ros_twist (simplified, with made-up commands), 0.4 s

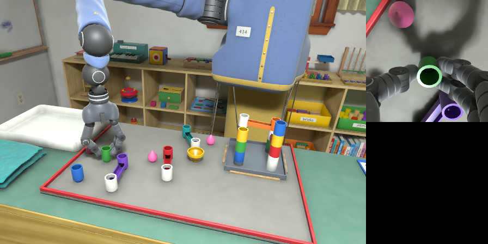R 779 -329 59, 0 0 -100, -77 64 0, 22, tips 0 -23 176, 15 22 178, -15 22 178. Base. Camera 1354 229 548, -81 -38 -44, -44 90 3

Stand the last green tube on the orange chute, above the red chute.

twist: {linear: {x: -0.063, y: 0.093, z: 0.117}, angular: {x: 0.00, y: 0.00, z: 0.00}}
gripper: {position: 0.007}
thumb: {thumb_x: 0.000, thumb_y: 0.000, thumb_z: 0.000}
index: {index_x: 0.000, index_y: 0.000, index_z: 0.000}
middle: {middle_x: 0.000, middle_y: -0.002, middle_z: 0.001}
cmd_vel: {linear: {x: 0.000, y: 0.000}, angular: {z: 0.000}}
